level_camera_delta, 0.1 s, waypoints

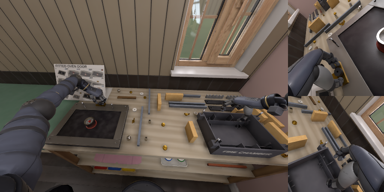R 462 412 312, 0 100 0, -45 0 89, 63, tips 15 8 124, 23 86 126, 6 86 125, -10 40 66, -21 39 60. L -343 537 518, 0 100 0, -100 0 6, 33, tips 15 -22 124, 24 -70 126, 6 -70 125, -10 -40 62, -21 -39 57. Base. Head 8 42. Camera 598, 0 67 74, 100 0 0

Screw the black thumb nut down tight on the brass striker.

R500500500500500500501t500500500i501500500m500500500r500501499l501499499 L499500499500437500501t500501500i500499500m500500500r500499504l500500502 B500500500 E497500
